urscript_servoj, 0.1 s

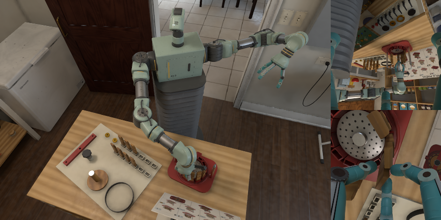R joints 87 11 -97 54 -116 98 -114, 623 -83 131, -3 3 -100, 60 -80 -4, 22, tips 0 -24 147, 14 9 144, -12 9 143. L joints 111 107 -78 109 -99 129 22, 257 467 363, 22 -54 -82, 65 71 -29, 142, tips 0 82 147, 71 -41 147, -71 -41 147. Torso joints 493. Base. Camera 1009 -220 1279, -58 7 -81, 18 98 -4
servoj([1.5205, 0.1981, -1.6936, 0.9501, -2.0194, 1.7167, -1.9963]) # right
rq_move(216) # right
set_thumb([0.000, -0.024, 0.147]) # right
set_index([0.014, 0.009, 0.144]) # right
set_middle([-0.012, 0.009, 0.143]) # right
servoj([1.9345, 1.8619, -1.3593, 1.9064, -1.7248, 2.2509, 0.3862]) # left
rq_move(0) # left
set_thumb([0.000, 0.082, 0.147]) # left
set_index([0.071, -0.041, 0.147]) # left
set_middle([-0.071, -0.041, 0.147]) # left
set_torso([0.493])
set_base([0.000, 0.000, 0.0000])

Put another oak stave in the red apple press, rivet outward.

servoj([1.5180, 0.1975, -1.6941, 0.9475, -2.0193, 1.7154, -1.9975]) # right
rq_move(184) # right
set_thumb([0.000, -0.025, 0.147]) # right
set_index([0.025, 0.014, 0.147]) # right
set_middle([-0.027, 0.015, 0.147]) # right
set_base([0.000, 0.000, 0.0004])
